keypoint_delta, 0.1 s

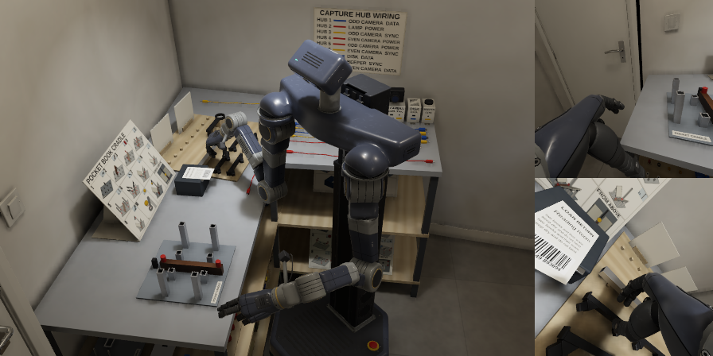R -268 1189 1785, 8 97 25, -94 -1 34, 28, tips 15 25 125, 24 68 126, 6 69 126, -10 40 65, -21 39 59. L -135 1141 928, -45 80 38, 86 28 43, 96, tips 15 12 123, 23 -106 124, 6 -106 125, -10 -40 66, -21 -39 60. Base. Camera 1260, -3 60 80, 100 5 0

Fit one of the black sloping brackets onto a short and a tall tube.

R498522500498499502506500498t500500500i499500499r500500500l500500500 L500500500t500500500i499500500m500500500r500500500l500500501 B500500500
